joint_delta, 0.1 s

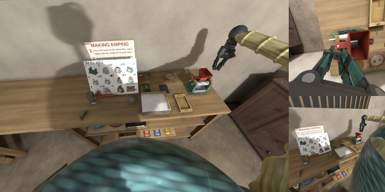R joints 104 51 78 74 98 92 -147, 875 -456 237, -1 -1 -100, 18 98 -1, 22. Torso joints 631. Camera 127 10 675, 63 10 -77, 15 -99 0

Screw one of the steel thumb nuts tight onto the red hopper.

R499505499510499497506478
